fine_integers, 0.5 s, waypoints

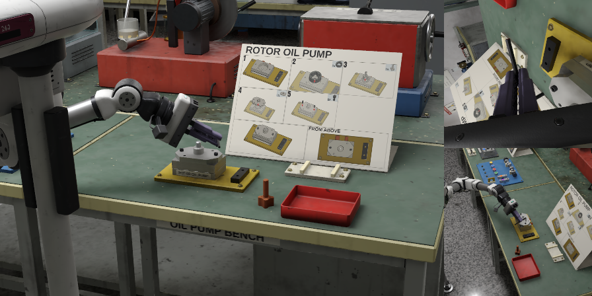R 695 -141 970, 44 -74 -50, -26 43 -87, 4. Base. Camera -720 -910 1552, 83 44 -35, 46 -89 -2
69483,-14114,97044,-6698,24233,-13999,425,0,0,0

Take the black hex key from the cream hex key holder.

69248,-13996,95492,-6692,24240,-13992,0,-4,13,1
